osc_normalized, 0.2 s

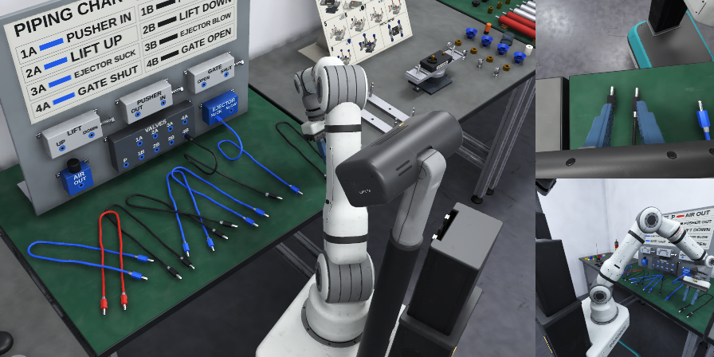R 303 -392 72, -49 14 -86, 27 96 0, 28. Base. Camera -219 809 1222, 37 -62 -69, -83 -55 4

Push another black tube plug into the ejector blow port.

[-0.053, -0.012, -0.054, 0.002, 0.001, -0.146, 0.48, 0.000, 0.000, 0.000]
